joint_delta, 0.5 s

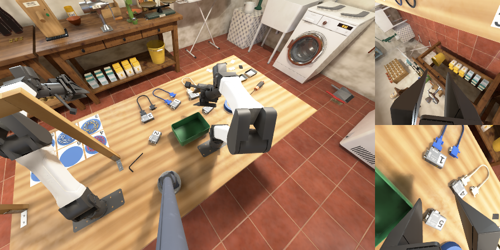R joints -26 -35 140 49 69 92, 300 -304 124, 53 14 -84, 79 -42 44, 66. L joints -3 47 52 42 46 7, 618 207 131, 50 -67 -56, 30 73 -61, 38. Camera -100 -34 630, 46 -26 -85, -49 -87 0

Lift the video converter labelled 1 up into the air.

R695621413495693503501 L497501598302346594500
